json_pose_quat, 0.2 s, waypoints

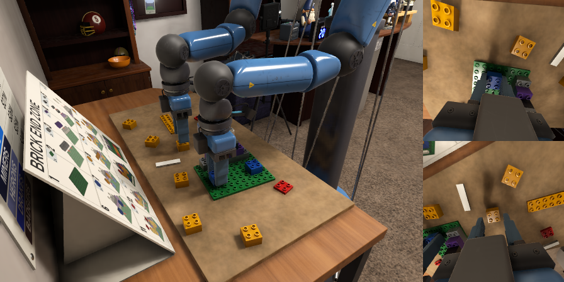R 530 -3 60, 0 0 -100, -22 -98 0, 43. L 528 180 41, 0 0 -100, -13 -99 0, 30. Base. Camera 776 605 446, -41 -74 -54, -86 51 -4
{"right": {"position": [0.530, -0.003, 0.060], "rotation": [0.000, -0.994, 0.108, -0.002], "gripper": 0.043}, "left": {"position": [0.528, 0.180, 0.041], "rotation": [0.001, -0.998, 0.064, 0.002], "gripper": 0.030}, "base": [0.000, 0.000, 0.000]}

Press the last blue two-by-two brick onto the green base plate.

{"right": {"rotation": [-0.001, -0.995, 0.104, 0.001]}, "left": {"position": [0.526, 0.180, 0.039], "rotation": [-0.001, -0.998, 0.060, 0.002], "gripper": 0.000}}
